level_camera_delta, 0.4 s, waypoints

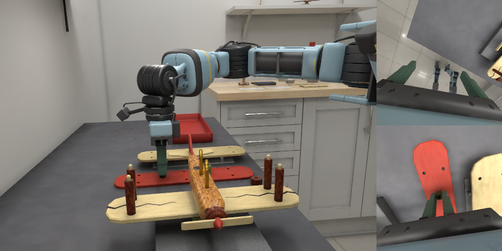R -70 258 671, 0 100 0, -13 0 99, 15. L 220 86 177, 0 100 0, -36 0 93, 110. Base. Camera 288, -1 22 97, 100 3 0

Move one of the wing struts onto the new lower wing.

R499501499500500500513 L500500500 B500500500
